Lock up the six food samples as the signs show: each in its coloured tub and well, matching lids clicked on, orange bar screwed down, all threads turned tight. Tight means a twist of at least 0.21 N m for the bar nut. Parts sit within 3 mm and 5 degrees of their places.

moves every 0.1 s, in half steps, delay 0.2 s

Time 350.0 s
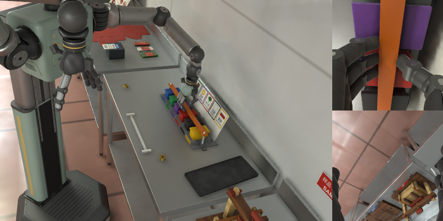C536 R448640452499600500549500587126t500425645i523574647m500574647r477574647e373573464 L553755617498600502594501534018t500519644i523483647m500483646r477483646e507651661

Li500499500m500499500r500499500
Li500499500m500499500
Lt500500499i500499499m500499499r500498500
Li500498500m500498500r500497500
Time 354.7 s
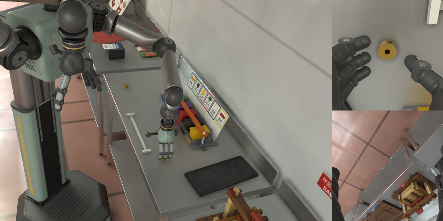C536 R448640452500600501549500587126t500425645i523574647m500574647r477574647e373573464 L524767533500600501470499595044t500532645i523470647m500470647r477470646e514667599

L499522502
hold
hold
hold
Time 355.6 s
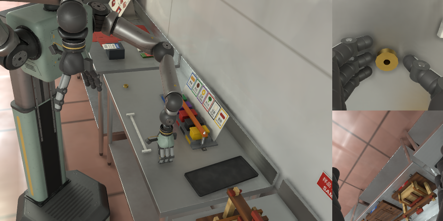C536 R448640452500600501549500587126t500425645i523574647m500574647r477574647e373573464 L524772533500600500465500594033t500527645i523476647m500476647r477475646e513670599

Lt500496500i500504500m500505500r500504500
Lt500498499i500502499m500502499r500499500
Lt500494498i500502499m500504498r500502499
Lt500490497i500504499m500505498r500503499
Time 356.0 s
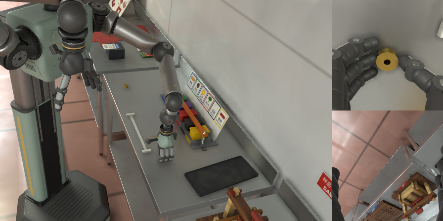C536 R448640452500600501549500587126t500425645i523574647m500574647r477574647e373573464 L524772533500600500465500594025t500522645i523482646m500479647r477480646e513670599

Lt500490497i500504499m500506498r500504499
L505484507500496500500m500508498
L518460513500490500500m500510498r500503500
L541442526500474500500i500502500
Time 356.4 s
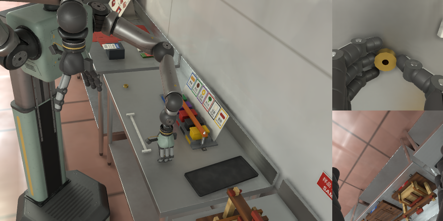C536 R448640452500600501549500587126t500425645i523574647m500574647r477574647e373573464 L525770534500600500463500593024t500518644i523486645m500477647r477484645e513670599

L563442543500454500500m500512497r500502500e515468528
L578448550500440500500t500493498e514460530
L578454550500434500500e513460519
L574458546500432500500e510462513
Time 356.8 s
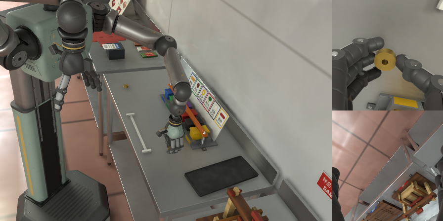C536 R448640452500600501549500587126t500425645i523574647m500574647r477574647e373573464 L537759541500600500437500578023t500518644i523487645m500477647r477485645e516663606

L571462546500432500500e507474511
L571462546500432500500e505474507
L569462545500432500500e505464497
L574460546501434498500i500501500e503466490
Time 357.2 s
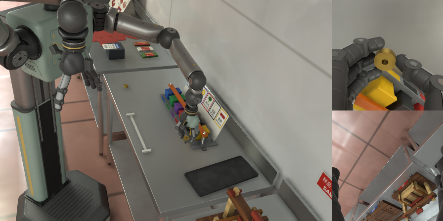C536 R448640452500600501549500587126t500425645i523574647m500574647r477574647e373573464 L555750552500600500405500530023t500518644i523487645m500477647r477486645e518656610

L577460549501438498500e500480482
L571470546500448500500e500492472
L557482538500464500500t500494499
L536494525501478498500
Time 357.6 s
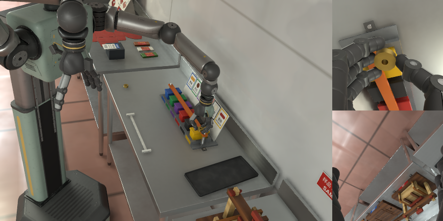C536 R448640452500600500549500587126t500425645i523574647m500574647r477574647e373572464 L570744561500600500400500491023t500518644i523488645m500477647r477486645e518650608

L514496512i500499500
Lt500495498m500509497r500499500
Lt500496499i500498501m500508498
Lt500497499r500498501
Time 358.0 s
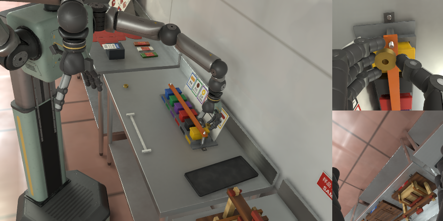C536 R448640452500600501549500587126t500425645i523574647m500574647r477574647e373573464 L575743564500600500402500481024t500519645i523488645m500478647r477486645e518650605

hold
Lt500497499i500499500
Lt500498499i500499500m500507498
Lr500499500
L494498500i500499500
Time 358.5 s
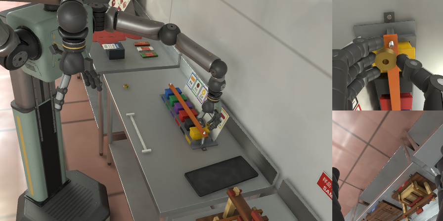C536 R448640452500600501549500587126t500425645i523574647m500574647r477574647e373573464 L575743564500600500402500481024t500520645i523486646m500478647r477484646e518650605

Lt500496499m500508498
Lt500494498i500501500m500509498r500501500
Lt500492497i500502499r500502499
L494502500
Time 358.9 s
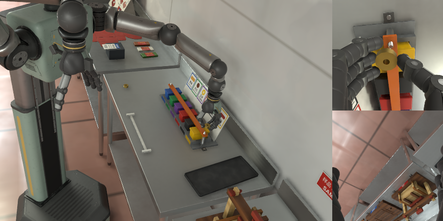C536 R448640452500600501549500587126t500425645i523574647m500574647r477574647e373573464 L575743564500600500402500481024t500521645i523485646m500479647r477483646e518650605

L494506498t500493498m500509497
L494508498m500510497
L494508498t500493498r500501500
L494506498
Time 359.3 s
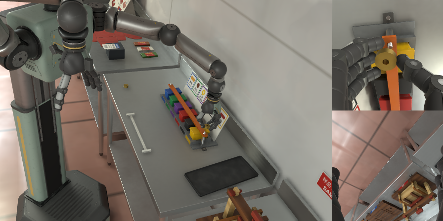C536 R448640452500600501549500587126t500425645i523574647m500574647r477574647e373573464 L574745563500600501402500481023t500520645i523487645m500478648r477485645e518651604

L494506495
L494508495t500494498
L493508499
L495508503m500509497
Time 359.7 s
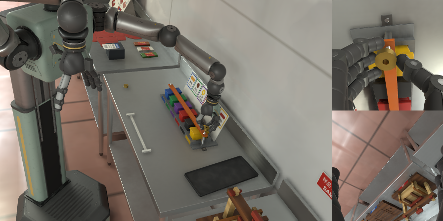C536 R448640452500600501549500587126t500425645i523574647m500574647r477574647e373573464 L574747562500600501402500481023t500519645i523487645m500478648r477486645e518653603

L495508506r500499500
L495508506t500495498
L496506505t500495499m500510497
L497508503
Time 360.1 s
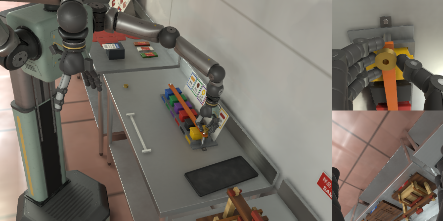C536 R448640452500600501549500587126t500425645i523574647m500574647r477574647e373573464 L573749563500600501402500481024t500519645i523487645m500478647r477485645e517654604

L496508502t500493498r500501500
L496504502t500493498
hold
L496498502t500494498m500508497
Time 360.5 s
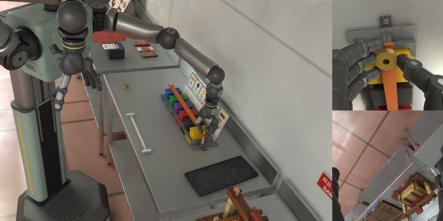C536 R448640452500600501549500587126t500425645i523574647m500574647r477574647e373573464 L573751563500600500402500481024t500520645i523487645m500479647r477485645e517655603

Lr500499500
L496498502500504500500m500509497
L499498502500540500500t500493497m500510497r500500501
L500498500500586500500t500492497i500501500r500501500
L500496500500612500500t500491497m500510497
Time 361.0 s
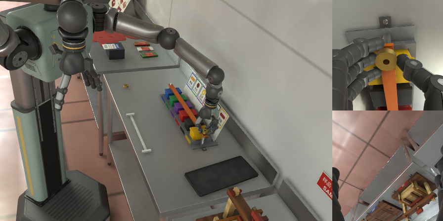C536 R448640452500600501549500587126t500425645i523574647m500574647r477574647e373573464 L573751563500600501401500486024t500520645i523487645m500479647r477485645e517655603

L500496500500616500500t500489496r500502499e500478484
L500496500498618499500t500489497i500501500
L501496498498618499500
L501496498500618500500
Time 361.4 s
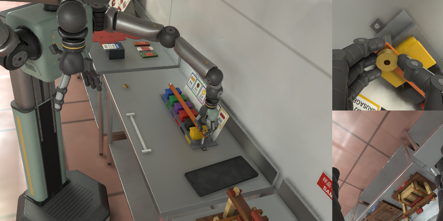C536 R448640452500600501549500587126t500425645i523574647m500574647r477574647e373573464 L573751563500600501422499563023t500521645i523488645m500480647r477486645e518650603

L501496498500620500500t500489497
L501496496498620499500
L501496496498614499500t500491497i500499500m500507498r500499500
L501496496500612500500t500492497e496494483
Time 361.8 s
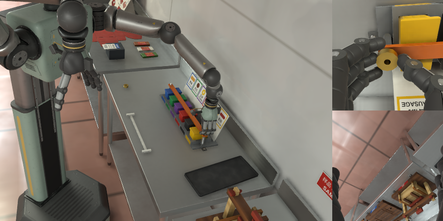C536 R448640452500600501549500587126t500425645i523574647m500574647r477574647e373573464 L573751563500600501500499600023t500521645i523488645m500480647r477487645e518646602

L500494494500614500500r500498501e499502486
L498496496497614500500t500493498i500499501e498504496
L498496496497612500500t500492497i500499500e502504494
L498494496500612500500t500491497m500508498r500501500e497504487
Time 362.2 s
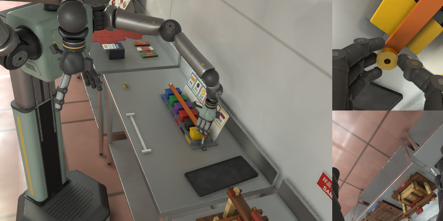C536 R448640452500600500549500587126t500425645i523574647m500574647r477574647e373572464 L574751563500600501575500566023t500521645i523487645m500480647r477486645e518644601

L497494495500612500500e497506487
Re506498500 L497496495498616499500r500501500e498504493
L497496497498614499500i500501500e500502494
L496496499498612499500t500493498r500499500e500504494
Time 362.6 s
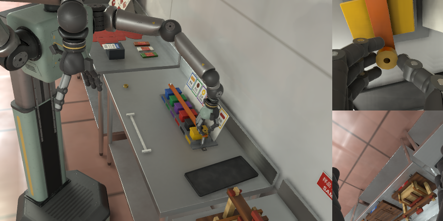C536 R448640452500600501549500587126t500425645i523574647m500574647r477574647e373573465 L574751563499600501599501488023t500520645i523487645m500479647r477486646e518644601

L496496499500612500500t500494498i500500501m500508498e498506490
L496496499500614500500t500495499e496506492
L496496499500612500500i500499500r500499500e496504492
L497496500500612500500t500497499m500506498e498504490
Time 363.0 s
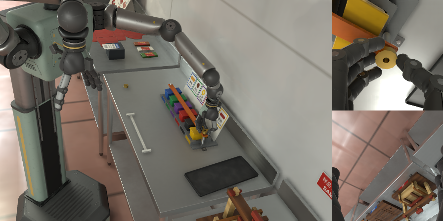C536 R448640452499600500549500587126t500425645i523574647m500574647r477574647e373573464 L574751563500600501556501417023t500519645i523487646m500478647r477485646e518644601

L497496500498610499500t500499500m500502500e498504496
L497496500498596499500t500501500m500501500e498508499
L499498502500516500500m500500499
L499500502500432500500t500501499i500499500m500500499r500499500e498534496
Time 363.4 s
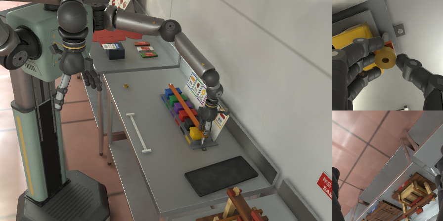C536 R448640452500600500549500587126t500425645i523574647m500574647r477574647e373572464 L574751563500600500476500403025t500520645i523486645m500477648r477485646e518644601

L497500500500394500500t500502499i500498500r500498500
L495500503500384500500t500504500i500496500m500498500r500496500
L495498503500384500500t500507500i500490500m500495499r500492500
L497498503500386500500i500491501r500492501
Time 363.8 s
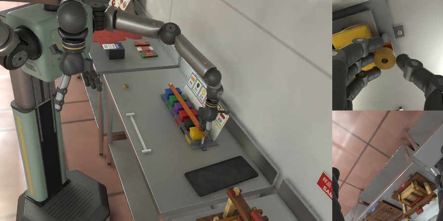C536 R448640452500600501549500587126t500425645i523574647m500574647r477574647e373573464 L574751562500600500534500406030t500522645i523485645m500474648r477483646e518650602

L496498502500386500500t500504500i500493501m500499499
L496498502500386500500i500496501m500502500
L497500503500386500500m500503500
L496498502500386500500r500499500
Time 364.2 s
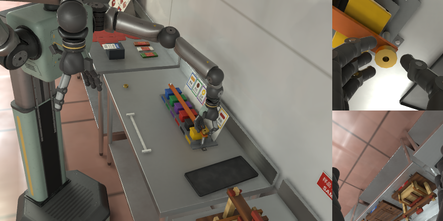C536 R448640452500600501549500587126t500425645i523574647m500574647r477574647e373572464 L574751562500600500589500455038t500527645i523476646m500472647r477476647e517655603

L493498502500388500500
L496498502500384500500e495512488
L496500502500386500500e497504485
L497498500500386500500
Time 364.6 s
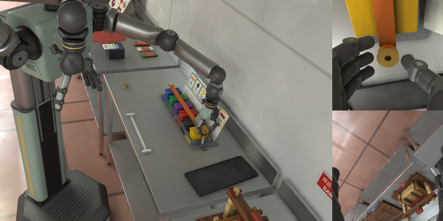C536 R448640452500600501549500587126t500425645i523574647m500574647r477574647e373572464 L574751563500600500592500538035t500527645i523475647m500474647r477475647e517658603

L496496502500384500500e498500490
L495498503500384500500
L497498503500384500500e498498490
L496498502500384500500
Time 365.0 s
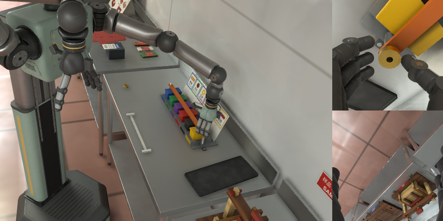C536 R448640452500600501549500587126t500425645i523574647m500574647r477574647e373573464 L574751562500600501531499595035t500527645i523475647m500474647r477475647e517658602

L496496502500386500500e498498490
L495498503500386500500
L497496503500388500500e496500492
L496500502500388500500t500498500i500502500m500502500r500502500
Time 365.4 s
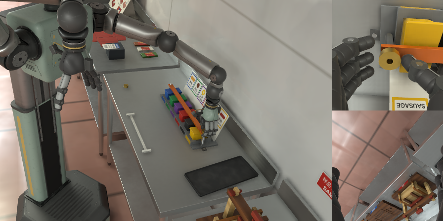C536 R448640452500600501549500587126t500425645i523574647m500574647r477574647e373573464 L574751563500600501447499585035t500527645i523475647m500474647r477475647e517658602

L497498500500386500500t500495500i500505500m500505500r500505500e496500492
L495498503500394500500m500505500r500505500
L497496503501436498500t500495500i500505500m500505500r500505500
L495498503500474500500t500495500i500505500m500505500r500505500
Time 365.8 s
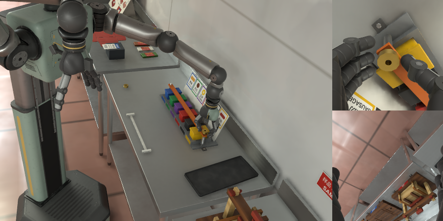C536 R448640452500600501549500587126t500425645i523574647m500574647r477574647e373573464 L574751562499600500401499517030t500525645i523478647m500477647r477477647e517658602

L496498502t500497500i500501500m500501500r500501500
Lt500493498i500502499m500504499r500502499
Lt500489495i500503498m500506497r500504498
L496498502500510500500t500488495i500504498m500507497
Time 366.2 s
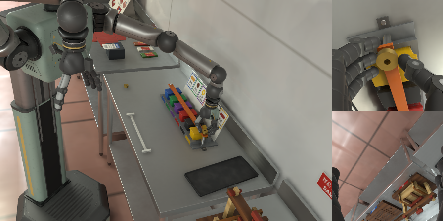C536 R448640452500600501549500587126t500425645i523574647m500574647r477574647e373573465 L574751563500600500400500496026t500522645i523482647m500479647r477482647e517659602

L497498500500550500500t500487496i500505499m500509498r500505499
L499496502498592499500e502480494
L500496503498614499500m500509498
L500496503498620499500
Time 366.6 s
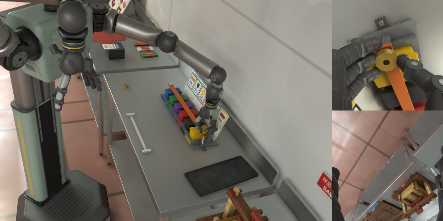C536 R448640452500600501549500587126t500425645i523574647m500574647r477574647e373573464 L573751562499600500405499531023t500520644i523487645m500479647r477487645e517657602

L502496501498622499500m500509497
L503496500498622499500
L501496498500620497500t500489496
L503496497500620497500
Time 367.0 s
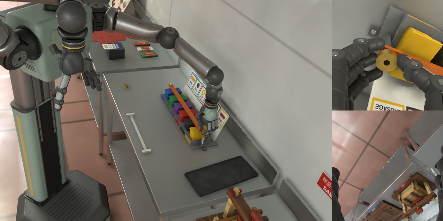C536 R447640452500600501549500587126t500425645i523574647m500574647r477574647e373573464 L573751563499600500454499589023t500520645i523488645m500480647r477488645e517653603

L503496497498618499500t500490496m500508497
L501496496500622500500i500499500e498474480
L501496493500620500500
L500496494498620499500t500490496
